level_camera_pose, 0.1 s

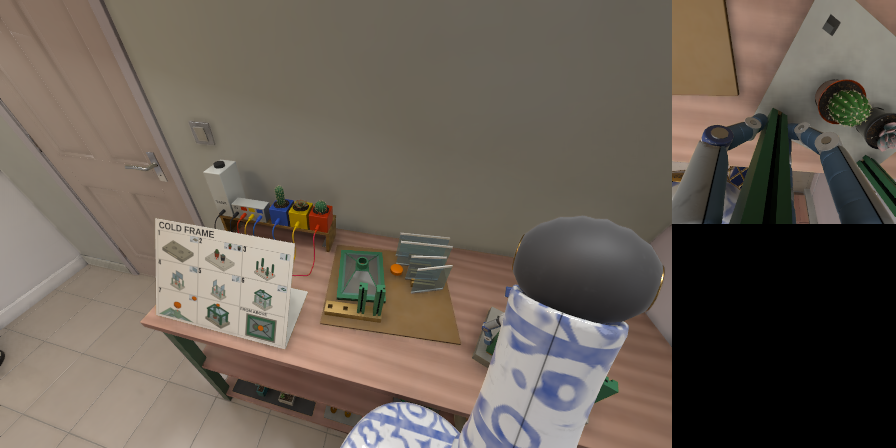R 425 648 282, 0 100 2, 79 1 -62, 15, tips 0 -30 150, 6 5 147, -7 4 147. Base. Camera 722, 0 64 77, 100 0 0
R606662321500600502579501438015t500500500i500500500m500500500 B500500500

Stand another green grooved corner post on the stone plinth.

R606665321500600502579501438000t500509498i497495498m503495498
